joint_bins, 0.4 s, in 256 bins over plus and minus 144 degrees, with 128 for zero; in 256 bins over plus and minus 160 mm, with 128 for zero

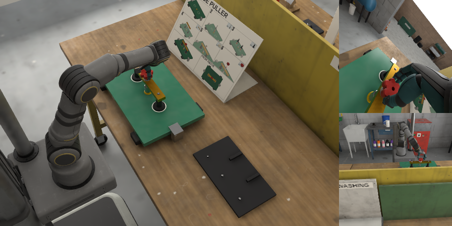R joints 14 16 29 97 32 61 -86, 450 176 152, 0 -1 -100, 9 100 -1, 38, tips 11 9 105, 18 60 105, 3 60 106. Torso joints 507. Base. Camera 30 -715 1176, 31 52 -79, 86 -51 0

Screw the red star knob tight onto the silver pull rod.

123 119 128 138 112 110 174 72 129 129 128 128 128 128 128 128 128 128 128 128 128
